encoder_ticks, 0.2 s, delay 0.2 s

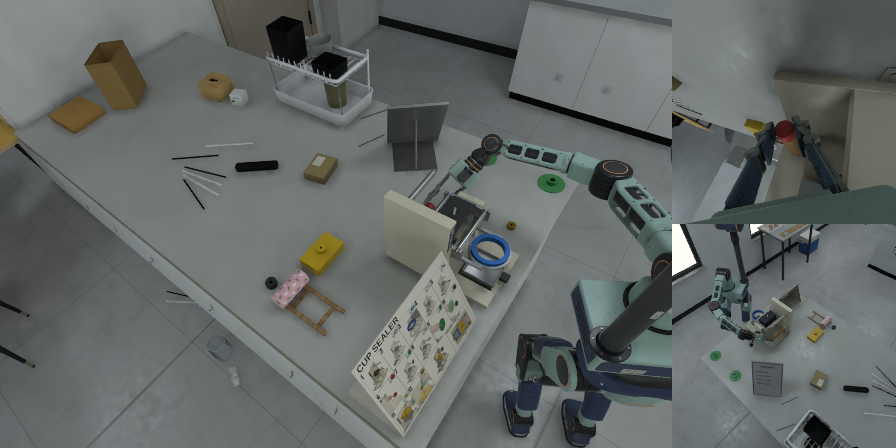R joints -3 100 90 60 129 -62 68, 459 534 100, -39 66 -64, -44 -75 -50, 31. Torso joints 372. Base. Camera -528 616 1243, 60 18 -78, 14 -98 -11
2012,3182,3069,2730,3511,1341,2817,31,372,0,0,2048

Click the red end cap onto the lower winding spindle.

2007,3184,3071,2724,3516,1335,2811,16,372,0,0,2049
